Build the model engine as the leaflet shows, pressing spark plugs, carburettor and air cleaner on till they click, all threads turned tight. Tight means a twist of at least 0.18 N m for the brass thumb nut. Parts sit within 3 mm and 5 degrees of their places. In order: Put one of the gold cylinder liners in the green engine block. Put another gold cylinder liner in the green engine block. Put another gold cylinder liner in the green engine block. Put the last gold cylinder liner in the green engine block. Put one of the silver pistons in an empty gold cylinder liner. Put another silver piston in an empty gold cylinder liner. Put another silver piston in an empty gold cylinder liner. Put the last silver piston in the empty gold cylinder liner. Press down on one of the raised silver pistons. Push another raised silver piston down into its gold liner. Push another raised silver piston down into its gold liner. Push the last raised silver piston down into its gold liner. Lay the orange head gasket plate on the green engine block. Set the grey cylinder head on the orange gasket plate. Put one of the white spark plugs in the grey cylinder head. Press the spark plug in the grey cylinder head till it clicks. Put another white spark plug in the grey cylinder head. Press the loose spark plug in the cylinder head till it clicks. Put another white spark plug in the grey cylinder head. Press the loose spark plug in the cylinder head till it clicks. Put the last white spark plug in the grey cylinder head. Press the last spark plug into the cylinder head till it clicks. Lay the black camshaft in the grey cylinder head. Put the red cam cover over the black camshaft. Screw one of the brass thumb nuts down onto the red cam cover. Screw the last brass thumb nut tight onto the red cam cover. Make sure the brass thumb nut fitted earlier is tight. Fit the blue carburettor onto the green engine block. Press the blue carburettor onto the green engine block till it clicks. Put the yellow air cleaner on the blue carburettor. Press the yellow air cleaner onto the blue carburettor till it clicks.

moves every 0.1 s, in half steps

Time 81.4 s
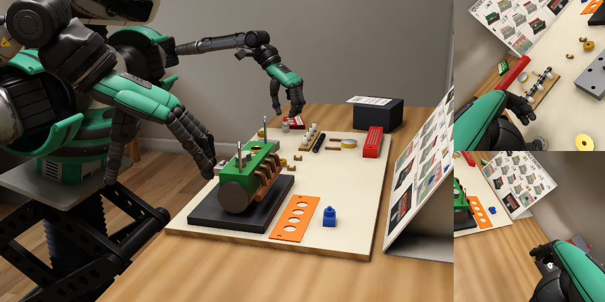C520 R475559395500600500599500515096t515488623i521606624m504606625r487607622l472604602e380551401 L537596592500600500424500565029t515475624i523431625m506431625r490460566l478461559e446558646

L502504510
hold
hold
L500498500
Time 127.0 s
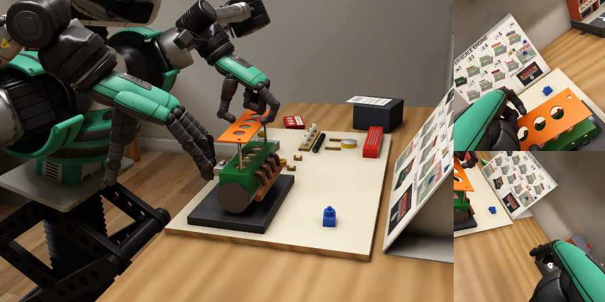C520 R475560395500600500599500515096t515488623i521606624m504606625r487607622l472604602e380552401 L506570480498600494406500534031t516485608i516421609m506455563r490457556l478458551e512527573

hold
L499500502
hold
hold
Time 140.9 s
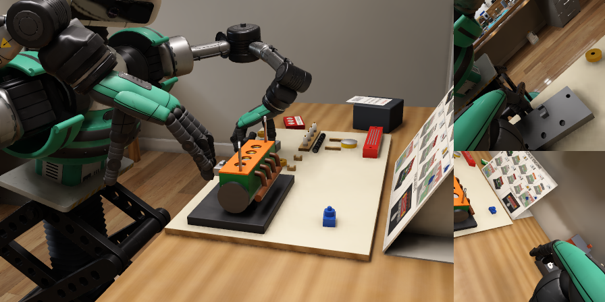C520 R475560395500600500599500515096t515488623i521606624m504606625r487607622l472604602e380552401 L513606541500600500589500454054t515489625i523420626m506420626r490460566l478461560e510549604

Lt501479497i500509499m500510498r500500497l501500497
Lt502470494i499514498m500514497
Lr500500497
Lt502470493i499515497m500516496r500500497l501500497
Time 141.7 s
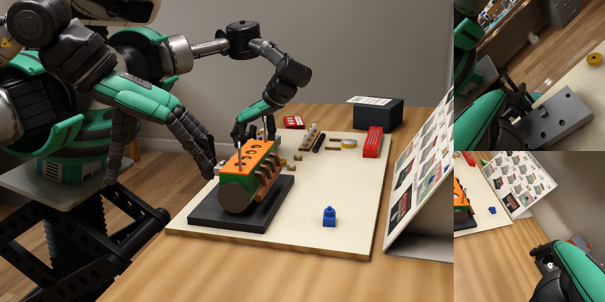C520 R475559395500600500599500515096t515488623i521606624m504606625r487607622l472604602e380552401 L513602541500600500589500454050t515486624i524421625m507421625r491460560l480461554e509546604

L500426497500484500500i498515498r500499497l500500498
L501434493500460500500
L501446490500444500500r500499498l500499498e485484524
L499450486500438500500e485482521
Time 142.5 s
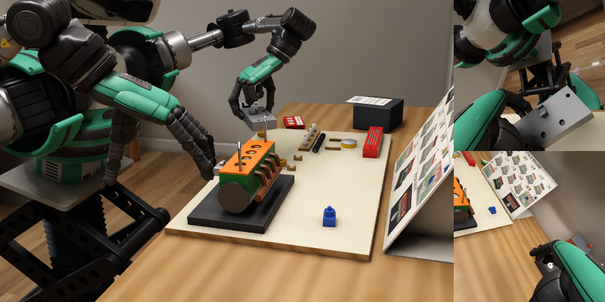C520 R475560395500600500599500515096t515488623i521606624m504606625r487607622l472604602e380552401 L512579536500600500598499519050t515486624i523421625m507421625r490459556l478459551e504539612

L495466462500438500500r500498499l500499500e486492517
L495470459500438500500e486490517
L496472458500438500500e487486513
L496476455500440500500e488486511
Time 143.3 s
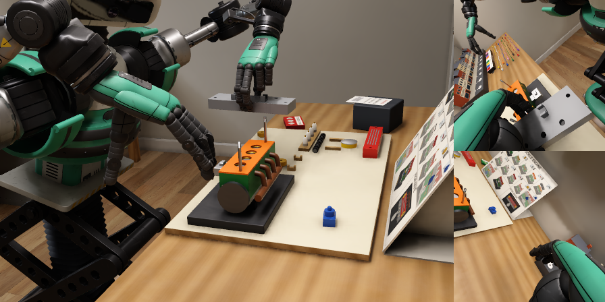C520 R475559395500600500599500515096t515488623i521606624m504606625r487607622l472604602e380552401 L510566515500600500537500593050t515486624i523421625m507421625r490457555l478458551e500533615

L493480452500438500500e493466489
L494482451501440498500e493456484
L494480451500440497500e492450475
L494480454500438497500
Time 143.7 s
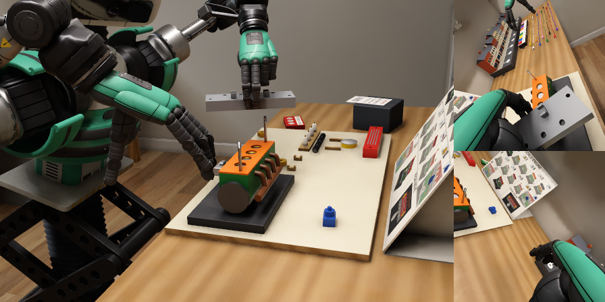C520 R475560395500600500599500515096t515488623i521606624m504606625r487607622l472604602e380552401 L509562504500600500491500600050t515486624i523421625m507421625r490457555l478458551e498524611

L494480454500438500500e498452459
L496482452500438500500e505460447
L494482451501438498500e508462437
L494480451501438498500e509464427
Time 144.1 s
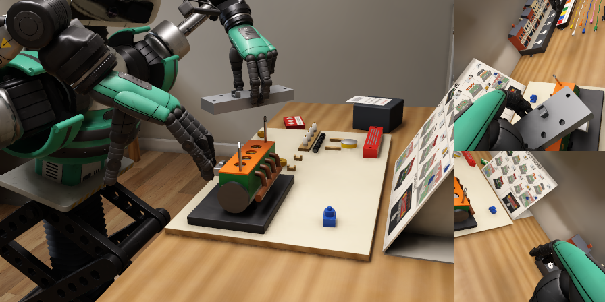C520 R475560395500600500599500515096t515488623i521606624m504606625r487607622l472604602e380552401 L508559495500600501452499588050t515486624i523421625m507421625r490457555l478458551e499514600

L494484451500436500500
L494494451498436499500e495460412
L494508454500440497500e498474412
L495526462500444500500e495480415
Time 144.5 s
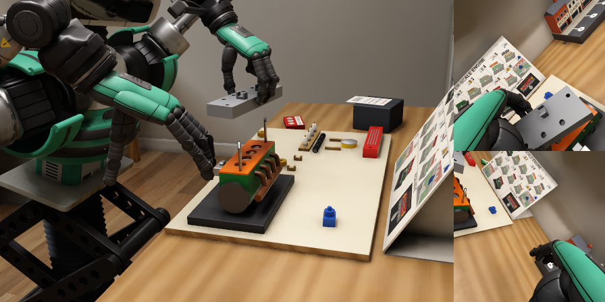C520 R475560395500600500599500515096t515488623i521606624m504606625r487607622l472604602e380552401 L507557483500600500415500552050t515486624i523421625m507421625r490457555l478458551e499507581

L498538475500458500500
L499536489500480500500
L498526499
L499512502
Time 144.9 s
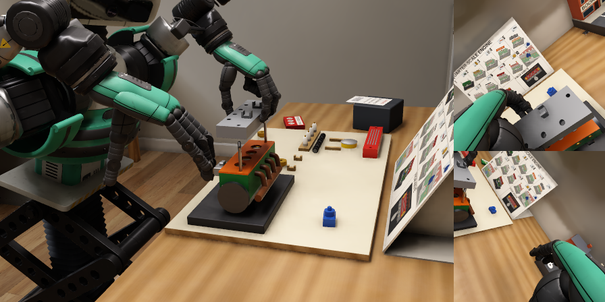C520 R475560395500600500599500515096t515488623i521606624m504606625r487607622l472604602e380552401 L506565480500600500406500534050t515486624i523421625m507421625r490457555l478458551e498506572

hold
hold
hold
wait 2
L499502502
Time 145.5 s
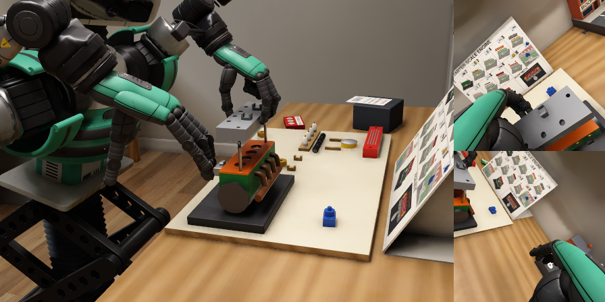C520 R475560395500600500599500515096t515488623i521606624m504606625r487607622l472604602e380552401 L506565480500600500406500535050t515486624i523421625m507421625r490457555l478458551e499506572

L499504502
L499506502
L499508502
L500508500
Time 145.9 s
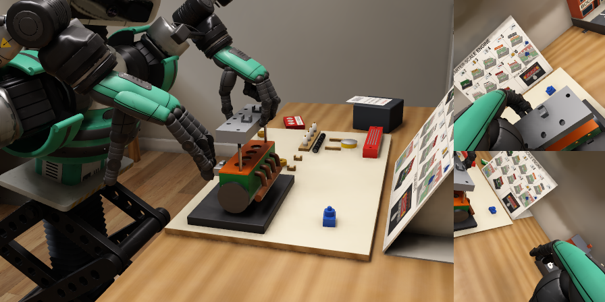C520 R475560395500600500599500515096t515488623i521606624m504606625r487607622l472604602e380552401 L506567480500600500406500535050t515486624i523421625m507421625r490457555l478458551e499506572

L500510500
L500510500
L500510500t503470493m499516496
L500510500
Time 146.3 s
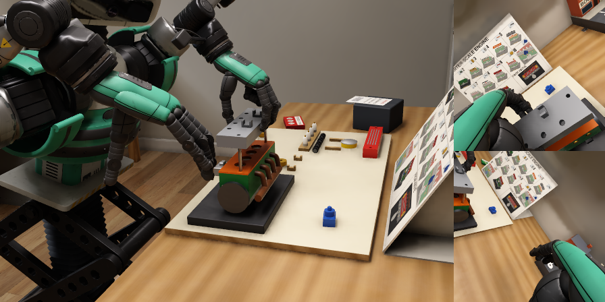C520 R475560395500600500599500515096t515488623i521606624m504606625r487607622l472604602e380552401 L506569480500600500406500535050t515486624i523421625m506421625r490457555l478458551e500507572

L499510502
L499512502
L500498500500500500500
L500498500
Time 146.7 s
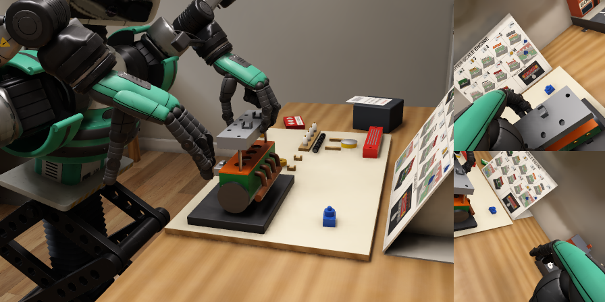C520 R475559395500600500599500515096t515488623i521606624m504606625r487607622l472604602e380552401 L506569480500600500406500535050t515486624i523421625m506421625r490457555l478458551e500507572

hold
hold
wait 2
L499498502
L499496502
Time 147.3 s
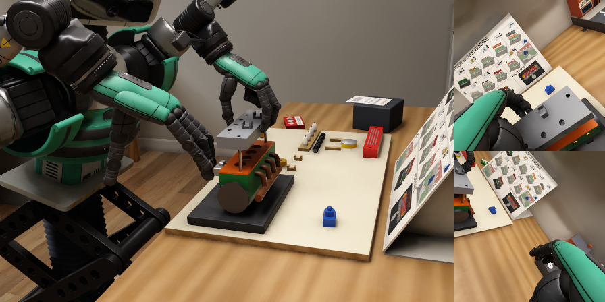C520 R475560395500600500599500515096t515488623i521606624m504606625r487607622l472604602e380552401 L506569480500600500406500535050t515486624i523421625m506421625r490457555l478458551e500507572

L499496502501500498500
hold
hold
hold
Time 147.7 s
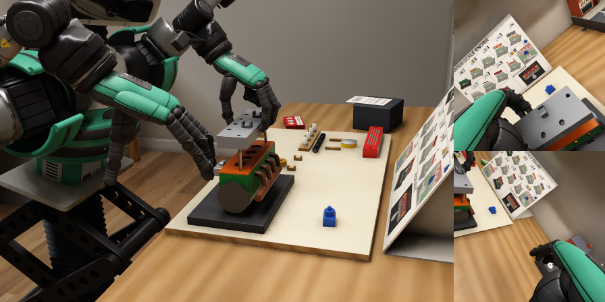C520 R475560395500600500599500515096t515488623i521606624m504606625r487607622l472604602e380552401 L506569480501600500406501535050t515486624i523421625m506421625r490457555l478458551e500507572

L500504500
L500508500
L500510500
L499510502
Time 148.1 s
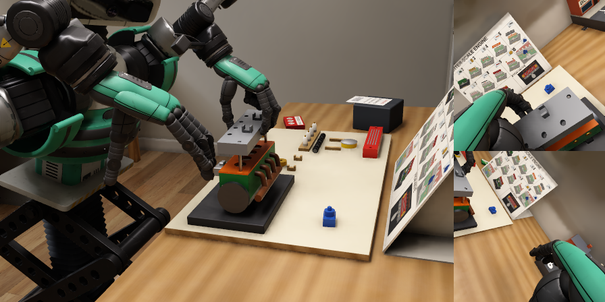C520 R475560395500600500599500515096t515488623i521606624m504606625r487607622l472604602e380552401 L506571480501600500406501535050t516486624i523421625m506421625r490457555l478458551e500507572

L499510502
L499514502
L500496500
hold
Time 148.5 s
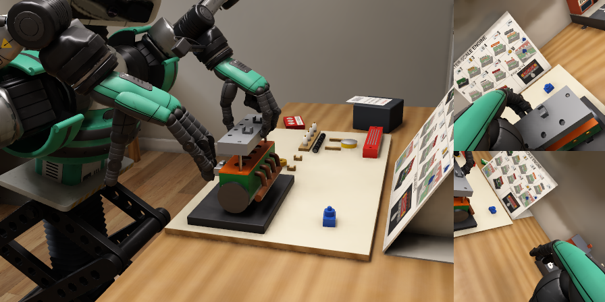C520 R475560395500600500599500515096t515488623i521606624m504606625r487607622l472604602e380552401 L507571480501600500406501535050t516486624i523421625m506421625r490457555l478458551e500508571

hold
hold
hold
hold
L500498500500500503500
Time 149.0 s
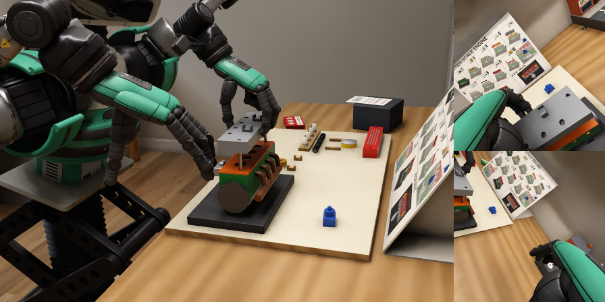C520 R475560395500600500599500515096t515488623i521606624m504606625r487607622l472604602e380552401 L506571480501600500406500535050t516486624i523421625m506421625r490457555l478458551e500508571

L503496500
hold
hold
L502498501500500500500
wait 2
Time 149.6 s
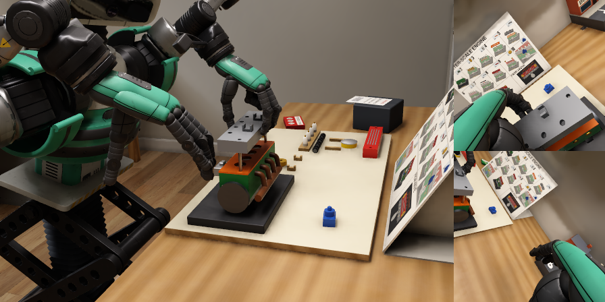C520 R475560395500600500599500515096t515488623i521606624m504606625r487607622l472604602e380552401 L507570480500600501406499535050t516486624i523421625m506421625r490457555l478458551e501508572

L500504500
L500508500
L500510500
L500510500
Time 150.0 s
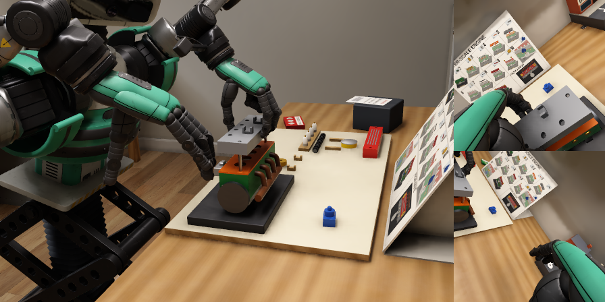C520 R475560395500600500599500515096t515488623i521606624m504606625r487607622l472604602e380552401 L507572480500600501406499535050t516486624i523421625m506421625r490457555l478458551e501509572

L500510500
L500512500
L500512500
L500510500
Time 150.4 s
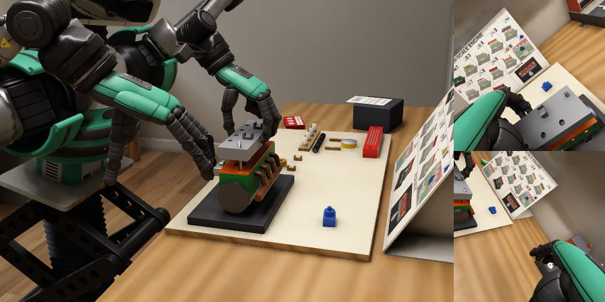C520 R475560395500600500599500515096t515488623i521606624m504606625r487607622l472604602e380552401 L507575480500600501406499535050t516486624i523421625m506421625r490457555l478458551e502509571

L500510500
L500510500t501470493i500514498m500515497
L500510500
L500510500
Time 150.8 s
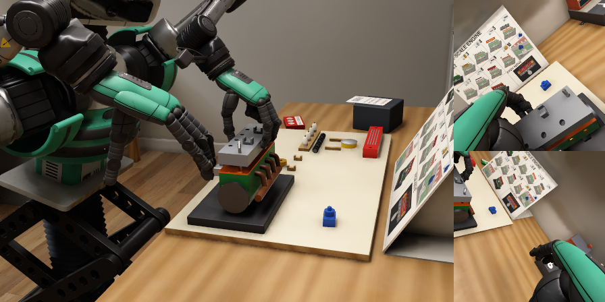C520 R475560395500600500599500515096t515488623i521606624m504606625r487607622l472604602e380552401 L507577480500600501406499535050t516486624i524421625m506421626r490457555l478458551e502510570

L500510500
L499510502
L499510502
L498510499
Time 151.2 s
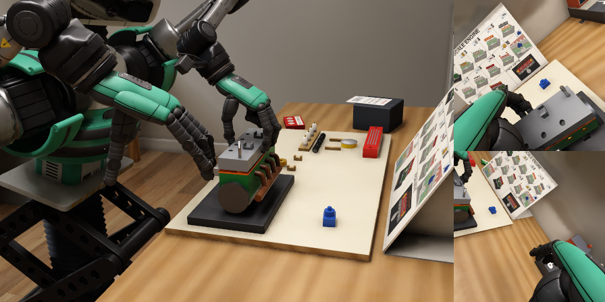C520 R475560395500600500599500515096t515488623i521606624m504606625r487607622l472604602e380552401 L507579480500600501406499535050t516486624i524421625m506421626r490457555l478458551e503511570

L498508499e498498496
Le497496500
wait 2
Lt502473494i499513498m499514496
Lt501487499i499506500m500506499
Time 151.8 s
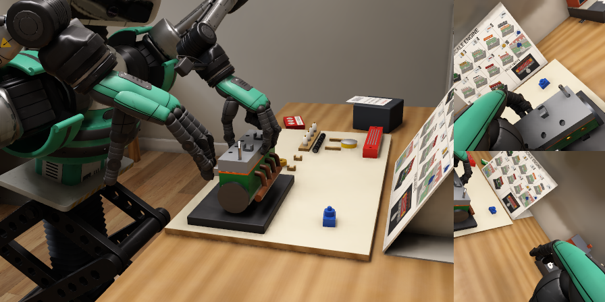C520 R475560395500600500599500515096t515488623i521606624m504606625r487607622l472604602e380552401 L507580480500600500406500535050t515486624i524421625m506421626r490457555l478458551e502511569

Lt500501500i500499500m500500501
Lt500501500m500499500
Lt500501500i500498500m500498500
L500498500t500501500i500498500m500498500
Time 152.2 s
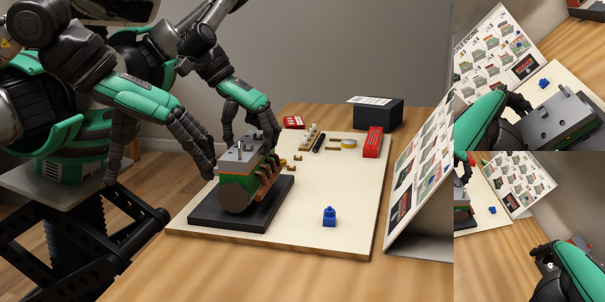C520 R475560395500600500599500515096t515488623i521606624m504606625r487607622l472604602e380552401 L507581480500600501406500535054t515489624i524419625m506419626r490457555l478458551e502511570

L500484500t500503500i500496500m500496500
L500468500t500507500i500493500m500493500r500502504l501502503
L500450500t500505500i500495500l500501502
L500440500r500502507l501502506
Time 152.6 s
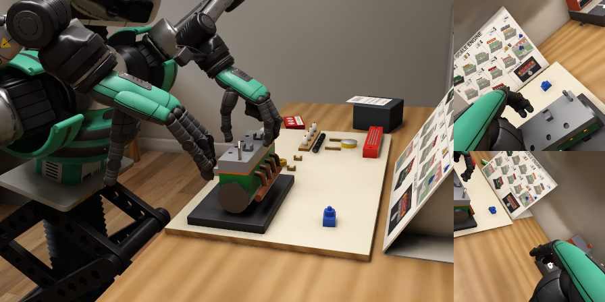C520 R475560395500600500599500515096t515488623i521606624m504606625r487607622l472604602e380552401 L506574480500600501406499535066t515494625i524413626m506413626r490458558l478459553e501509571

L500446500r500500504l500501503e488484511
L502462501t500499500m500500499r500500503e489486507
L500478500r500500502l500500502
Lr500500502
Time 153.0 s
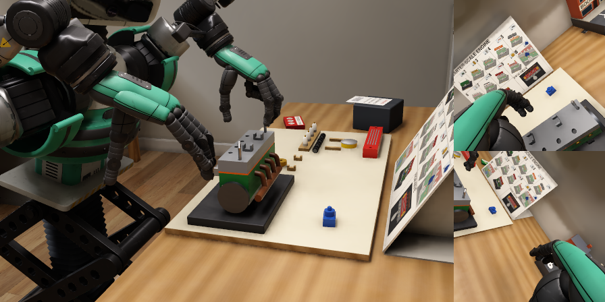C520 R475559395500600500599500515096t515488623i521606624m504606625r487607622l472604602e380552401 L506566480500600501406499535066t515494625i524413626m506412625r490459563l478460556e499507572

L500500500r500500502
Lr500500502l501500502
hold
Lt500502500i499497500m500506499
Lt500508500i496491500m499525490
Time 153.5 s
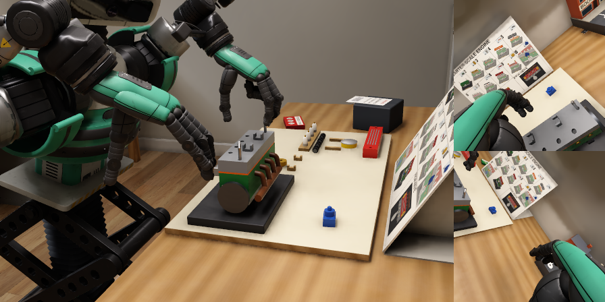C520 R475560395500600500599500515096t515488623i521606624m504606625r487607622l472604602e380552401 L506566480500600501406499535066t515495625i524411626m506415624r490459565l479461559e499507572

Lt500514500i494485500m499538472r500501500
Lt500516498i493485498m500536458
Lt500511498i495490498m501520461r500501501
Li497496499m501507477
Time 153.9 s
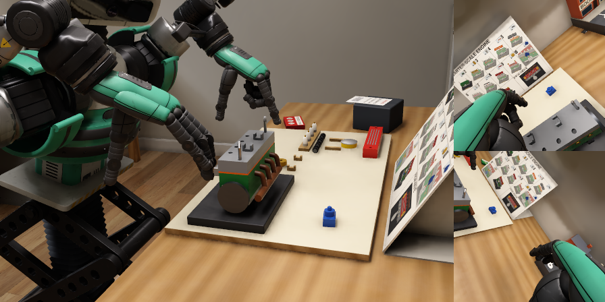C520 R475560395500600500599500515096t515488623i521606624m504606625r487607622l472604602e380552401 L506566480499600501406499535071t515511623i516394624m506456580r490460566l479461559e499507572

hold
Lm500500497
L502496501t500493502i500502501m500500498
L505480509t500487502i499507502
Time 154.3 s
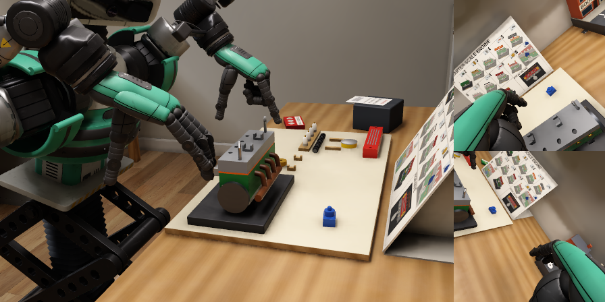C520 R475560395500600500599500515096t515488623i521606624m504606625r487607622l472604602e380552401 L507565480499600501406499535071t515511623i516395624m506456575r490460566l479461559e499507572

L510464522t500484501i499511501
L523478548t500488500i500512501
L534504575t500491499i500509499e504518579
L539522587t500490500i500510500e504528592
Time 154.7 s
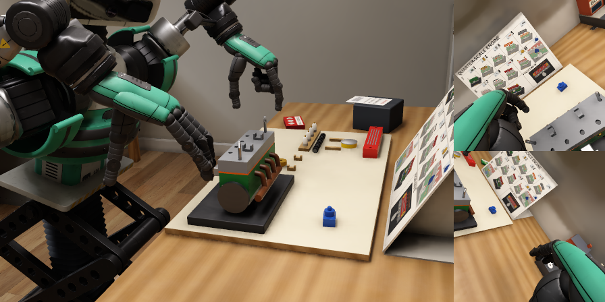C520 R475560395500600500599500515096t515488623i521606624m504606625r487607622l472604602e380552401 L513563492500600500406500535045t515493624i515410625m506456574r490460566l479461559e500508584

L541528589t500486500i500511500e501536592
L541530589t500486500i500512500e497542591
L539530587t500490500i500511500e490546590
L540530586t500492500i500512500e484548585
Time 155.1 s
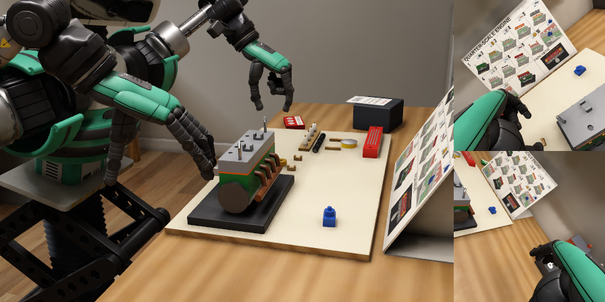C520 R475560395500600500599500515096t515488623i521606624m504606625r487607622l472604602e380552401 L522569512500600500406500535024t515479624i515424626m506456574r490460566l479461559e499518604

L540532586500500500500t500492500i500512500e478554583
L540530586t500497499i500506499r500500499e473560579
L539530587t500501500i500502500e467564574
L540530586t500498500i500503500e461562569
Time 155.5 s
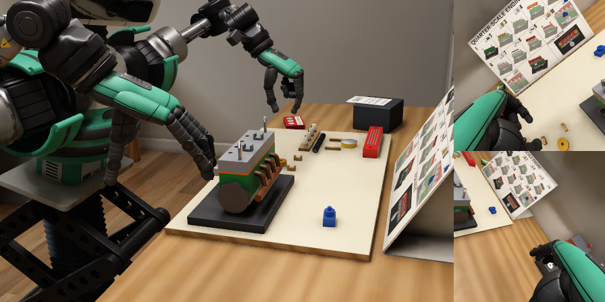C520 R475560395500600500599500515096t515488623i521606624m504606625r487607622l472604602e380552401 L531576531499600500406500535016t515475624i515431625m506457574r490460566l479461559e493531622

L540530586t501491498i501511498m500500499l500500499
L540528586t500499500i500502500m501500500l500501500
L540530586500500500500t500497499i500503499m501500500
L542530587t500490497i501509497m500500498r500499498l500500499
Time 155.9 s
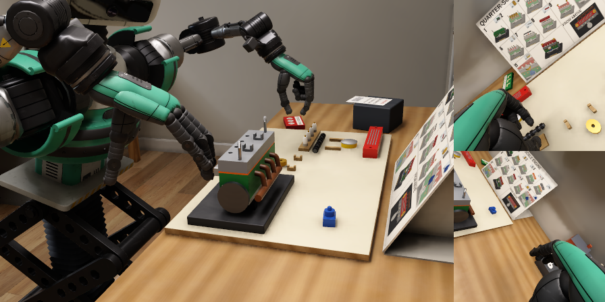C520 R475560395500600500599500515096t515488623i521606624m504606625r487607622l472604602e380552401 L540583550499600500406499535009t515471623i516437625m507457574r490460565l479461559e483545634

L542530587t500501500i500501500m499500500r500500501l500500501
L542530587t501494499i501507499m499500499r500500499l500499499
L542530587t500507502i499492502m500500502r500500502l500500501
L542530587r500500501
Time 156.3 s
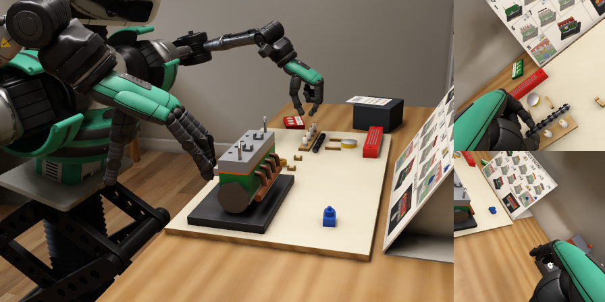C520 R475560395500600500599500515096t515488623i521606624m504606625r487607622l472604602e380552401 L548589567499600500406499535002t516466623i516442624m506457573r490460565l478461559e472556641

L542528584
L535524573t499503501
L526518556
L516510531
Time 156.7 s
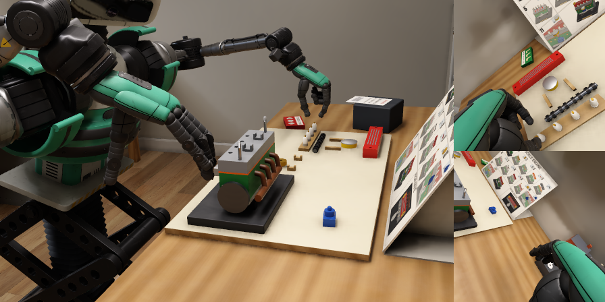C520 R475559395500600500599500515096t515488623i521606624m504606625r487607622l472604602e380552401 L556595584499600500406499535011t515472624i515435625m506457575r490460566l478461560e467560642

hold
L499500502
hold
hold
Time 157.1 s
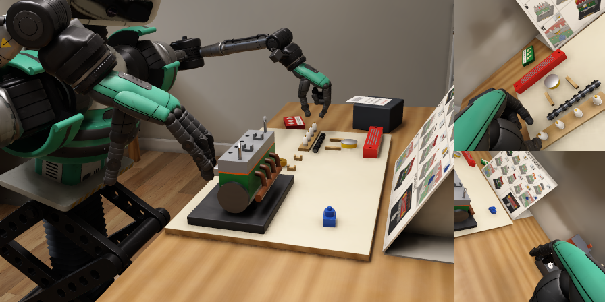C520 R475560395500600500599500515096t515488623i521606624m504606625r487607622l472604602e380552401 L556595584499600500406499535011t515472624i515435625m506457575r490460566l478461560e467560643

L500506500500500497500
L499516502498500496500
L496526502497500495500
L496528502498500493500e482520503
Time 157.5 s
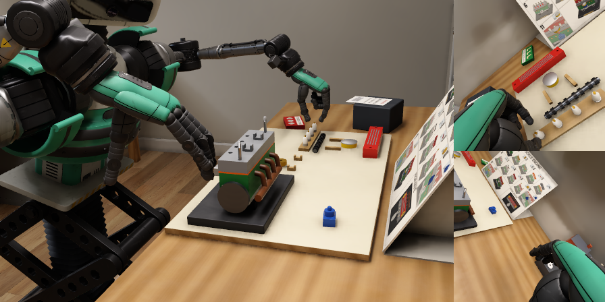C520 R475560395500600500599500515096t515488623i521606624m504606625r487607622l472604602e380552401 L556599585503600499406503535011t515472624i515435625m506457575r490460566l478461560e464561643

L497528503
L499524502
L500518500498500499500
L500514500
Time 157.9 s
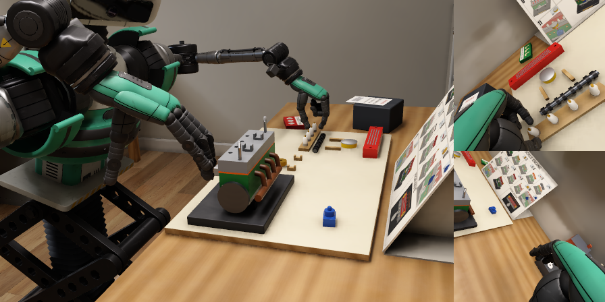C520 R475560395500600500599500515096t515488623i521606624m504606625r487607622l472604602e380552401 L556604585504600498406505535011t515472624i515435625m506457575r490460566l478461560e463564643

hold
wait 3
Lt500496500i499501500
Lt500494500i500503500
Lt500494500
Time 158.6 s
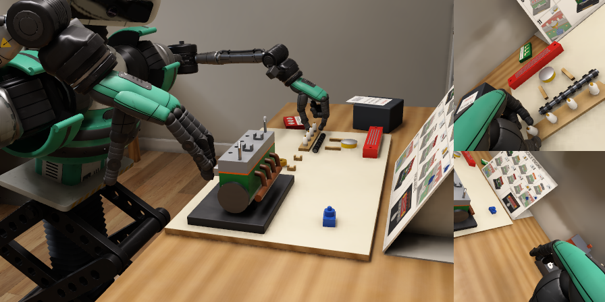C520 R475560395500600500599500515096t515488623i521606624m504606625r487607622l472604602e380552401 L556605585504600498406505535008t515470625i515436625m506457575r490460566l478461560e462564643

Lt500495500i500504500
Lt500495500i500504501
Lt500495500i500504500
Lt500497500i501505500
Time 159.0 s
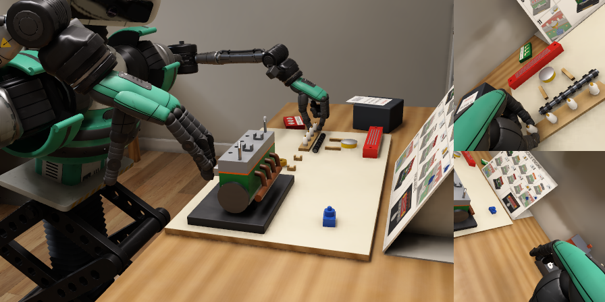C520 R475560395500600500599500515096t515488623i521606624m504606625r487607622l472604602e380552401 L556605585504600498406505535001t515464625i515440626m506457575r490460566l478461560e462564643

Lt501497499i501504499
Lt501491497i502509497m500500498r500500498l501500498
Lt501486495i502513495m500500497r500500497
Lt501484494i502514495l501499497
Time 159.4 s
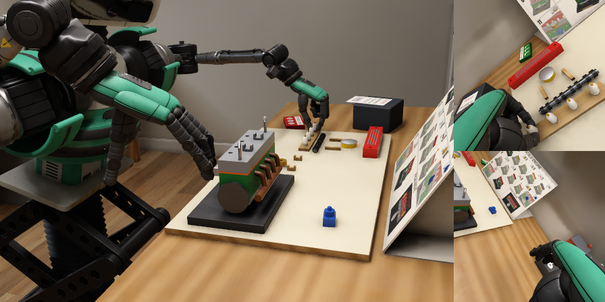C520 R475560395500600500599500515096t515488623i521606624m504606625r487607622l472604602e380552401 L556605585504600498406505535000t515464625i516442625m506456573r490460565l479461558e462564643

L500488500i502514495m500500497r500500497
L498472499m500500497r500500497l501500497
L491452482500498500500m500500497r500500497l500500498
L481436463m500500497r500500497l500500498
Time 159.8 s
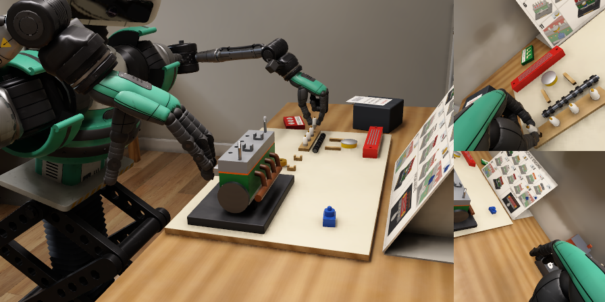C520 R475559395500600500599500515096t515488623i521606624m504606625r487607622l472604602e380552401 L555599583504600498406505534000t515463624i516441625m507456570r490460561l479460555e463563643

L467440439502496501500m500500497r500500497l500500498
L457456420
L451464412500496500500t502486495m500500497r500499498l500499498
L449466411500494500500
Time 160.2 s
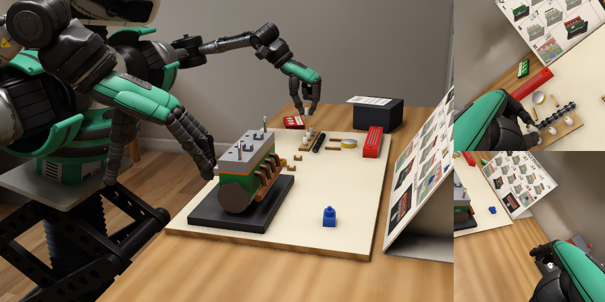C520 R475560395500600500599500515096t515488623i521606624m504606625r487607622l472604602e380552401 L547588567505600499405505532000t515463624i516441625m507456566r490460558l479460553e469558642

L451466409
L452466411499496502500m500499498r499499499l500499499
L452466411499494502500e559440461
L452466411e559426451
